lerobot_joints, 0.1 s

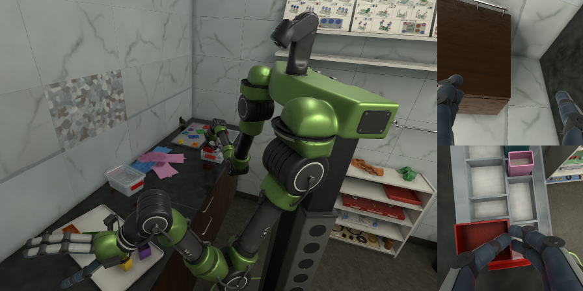R joints 76 12 102 17 -77 123, 206 -741 94, -21 -27 -94, -90 42 8, 0, tips 0 -7 144, 12 6 146, -12 5 146. L joints 15 16 135 4 -109 6, 615 359 400, 96 26 -14, -11 -13 -98, 126, tips 0 75 145, 12 -74 147, -12 -74 147. Torso joints 688. Base. Camera 321 691 866, -9 -88 -46, -100 7 6
{"right_j1.pos": 75.8, "right_j2.pos": 11.5, "right_j3.pos": 101.6, "right_j4.pos": 17.2, "right_j5.pos": -77.3, "right_j6.pos": 122.9, "right_grip.pos": 0, "right_thumb_x.pos": 0.0, "right_thumb_y.pos": -6.9, "right_thumb_z.pos": 143.8, "right_index_x.pos": 11.5, "right_index_y.pos": 5.9, "right_index_z.pos": 145.7, "right_middle_x.pos": -11.5, "right_middle_y.pos": 5.5, "right_middle_z.pos": 145.9, "left_j1.pos": 15.5, "left_j2.pos": 16.2, "left_j3.pos": 135.0, "left_j4.pos": 4.1, "left_j5.pos": -109.2, "left_j6.pos": 5.6, "left_grip.pos": 100, "left_thumb_x.pos": 0.0, "left_thumb_y.pos": 75.2, "left_thumb_z.pos": 145.4, "left_index_x.pos": 11.5, "left_index_y.pos": -74.0, "left_index_z.pos": 146.6, "left_middle_x.pos": -11.5, "left_middle_y.pos": -74.0, "left_middle_z.pos": 146.6, "t1.pos": 688.2, "forward.pos": 0.0, "left.pos": 0.0, "turn_left.pos": 0.0}

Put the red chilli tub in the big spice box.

{"right_j1.pos": 76.0, "right_j2.pos": 10.2, "right_j3.pos": 97.7, "right_j4.pos": 18.0, "right_j5.pos": -72.3, "right_j6.pos": 120.6, "right_grip.pos": 0, "right_thumb_x.pos": 0.0, "right_thumb_y.pos": 17.9, "right_thumb_z.pos": 128.0, "right_index_x.pos": 11.5, "right_index_y.pos": -14.4, "right_index_z.pos": 134.5, "right_middle_x.pos": -11.5, "right_middle_y.pos": -16.2, "right_middle_z.pos": 133.3, "left_j1.pos": 15.5, "left_j2.pos": 16.2, "left_j3.pos": 135.0, "left_j4.pos": 4.2, "left_j5.pos": -109.2, "left_j6.pos": 5.6, "left_grip.pos": 100, "left_thumb_x.pos": 0.0, "left_thumb_y.pos": 75.2, "left_thumb_z.pos": 145.4, "left_index_x.pos": 11.5, "left_index_y.pos": -74.1, "left_index_z.pos": 146.5, "left_middle_x.pos": -11.5, "left_middle_y.pos": -74.1, "left_middle_z.pos": 146.5, "t1.pos": 688.2, "forward.pos": -0.1, "left.pos": -0.1, "turn_left.pos": 0.0}
